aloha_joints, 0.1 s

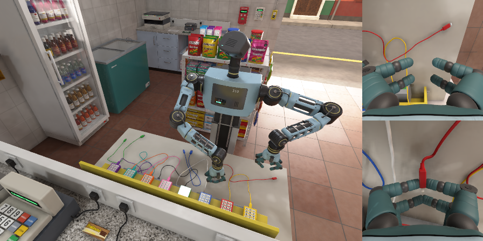R joints 66 7 -104 78 69 -69 -36, 402 33 18, 0 1 -100, -41 91 1, 3, tips 19 -9 106, 19 10 107, -19 4 109, -19 -4 109. L joints 50 86 -72 137 72 -78 -37, 313 288 155, 0 0 -100, 1 100 0, 30, tips 19 23 109, 19 -23 109, -19 -23 109, -19 23 109. Torso joints 784. Base. Camera 1133 87 1013, -75 -28 -61, -35 94 0
[0.878, 1.492, -1.251, 2.398, 1.258, -1.361, -0.646, 0.26, 0.019, 0.023, 0.109, 0.019, -0.023, 0.109, -0.019, -0.023, 0.109, -0.019, 0.023, 0.109, 1.151, 0.119, -1.818, 1.367, 1.203, -1.207, -0.630, 0.02, 0.019, -0.009, 0.106, 0.019, 0.010, 0.107, -0.019, 0.004, 0.109, -0.019, -0.004, 0.109, 0.784, 0.000, 0.000, 0.000]

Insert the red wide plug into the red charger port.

[0.880, 1.492, -1.249, 2.399, 1.261, -1.365, -0.645, 0.26, 0.019, 0.023, 0.109, 0.019, -0.023, 0.109, -0.019, -0.023, 0.109, -0.019, 0.023, 0.109, 1.179, 0.248, -1.708, 1.492, 1.342, -1.207, -0.617, 0.00, 0.019, 0.005, 0.094, 0.019, -0.011, 0.085, -0.019, -0.019, 0.082, -0.019, 0.018, 0.083, 0.783, 0.000, 0.000, 0.000]
